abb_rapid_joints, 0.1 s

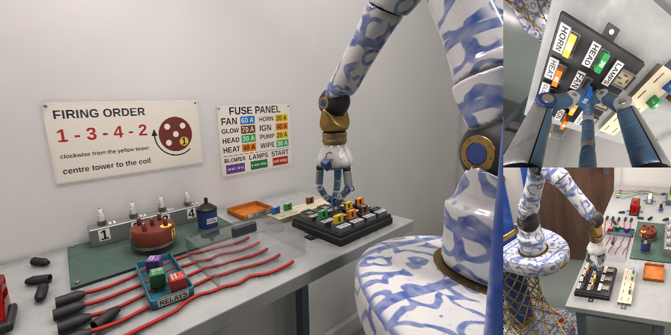R joints 7 17 15 123 -10 38 -2, 438 37 79, 4 -2 -100, 95 30 4, 0, tips 0 -10 144, 4 6 143, -6 5 143. Torso joints 542. Base. Camera -212 417 304, 96 -24 -17, -25 -97 -6
MoveAbsJ [6.8,17.3,15.1,123.0,-9.7,38.3,-2.5], vmax, fine, tool0;
g_MoveTo 0.3;
Set_thumb [0.0,-9.8,144.3];
Set_index [3.7,5.6,143.1];
Set_middle [-5.6,5.5,142.6];
Set_torso [542.0];
Set_base [0.0,0.0,0.0];

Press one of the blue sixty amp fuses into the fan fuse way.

MoveAbsJ [7.0,17.3,15.3,123.0,-9.8,38.2,-3.4], vmax, fine, tool0;
g_MoveTo 46.4;
Set_thumb [0.0,24.1,117.3];
Set_index [-30.9,-17.7,100.4];
Set_middle [30.0,-16.9,101.9];
